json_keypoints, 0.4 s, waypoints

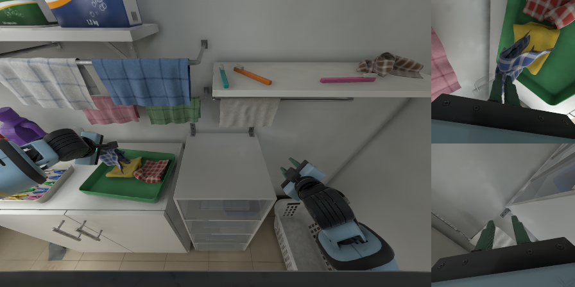R 478 -263 983, 91 -7 -41, -32 52 -79, 35. L 569 470 964, 61 26 -75, -79 9 -61, 7. Base. Head 0 43. Camera 152 0 1397, 73 0 -68, 0 -100 0
{"right": {"points": [368.8, -254.9, 1032.4, 486.5, -277.4, 1004.3, 468.8, -248.5, 960.9]}, "left": {"points": [496.1, 438.3, 1053.8, 558.8, 471.2, 956.0, 579.6, 468.7, 972.2]}, "base": [0.0, 0.0, 0.000], "head": [0.001, 0.752]}

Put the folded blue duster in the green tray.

{"right": {"points": [368.5, -254.9, 1032.9, 486.3, -277.5, 1004.9, 468.6, -248.5, 961.4]}, "left": {"points": [485.7, 442.1, 1009.4, 549.6, 475.1, 912.3, 570.5, 472.6, 928.9]}, "base": [-0.1, 0.1, 0.000]}
